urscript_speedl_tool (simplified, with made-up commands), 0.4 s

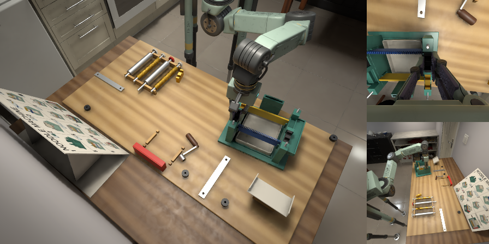R 157 659 462, 1 100 -1, -87 1 48, 14. Base. Camera 795, -3 83 55, 100 3 0

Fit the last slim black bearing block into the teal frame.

speedl(in_tool([0.000, 0.001, 0.019, 0.00, 0.00, 0.00]), a=5)
rq_move(255)
set_base([0.000, 0.000, 0.000])
